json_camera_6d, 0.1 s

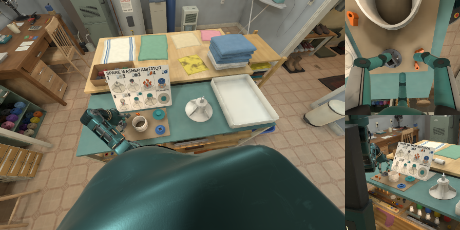R -342 72 762, -1 50 86, -42 78 -46, 58, tips 0 -37 152, 32 19 152, -32 19 152. Camera 767, 0 -50 -86
{"arm": {"position": [-0.342, 0.072, 0.762], "rotation": [0.906, 0.368, -0.206, -0.422, 0.782, -0.458], "gripper": 0.058, "thumb": [0.000, -0.037, 0.152], "index": [0.032, 0.019, 0.152], "middle": [-0.032, 0.019, 0.152]}}

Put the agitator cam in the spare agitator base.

{"arm": {"position": [-0.344, 0.068, 0.764], "rotation": [0.862, 0.436, -0.259, -0.507, 0.742, -0.438], "gripper": 0.058, "thumb": [0.000, -0.037, 0.152], "index": [0.033, 0.019, 0.152], "middle": [-0.033, 0.019, 0.152]}}
